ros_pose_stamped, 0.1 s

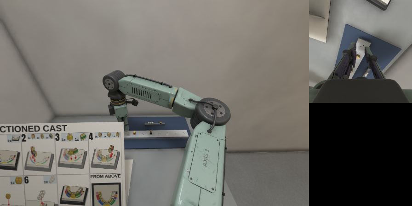R 667 229 86, 0 1 -100, 85 53 1, 23. Base. Camera 244 12 517, 83 12 -54, 14 -99 0
pose: {position: {x: 0.6670, y: 0.2290, z: 0.0864}, orientation: {x: -0.484, y: -0.875, z: -0.004, w: 0.001}}
gripper: {position: 0.0229}
base: {forward: 0.0000, left: 0.0000, turn_left: 0.000}

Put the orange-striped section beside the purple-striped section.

pose: {position: {x: 0.6769, y: 0.2028, z: 0.0849}, orientation: {x: -0.558, y: -0.830, z: -0.002, w: -0.001}}
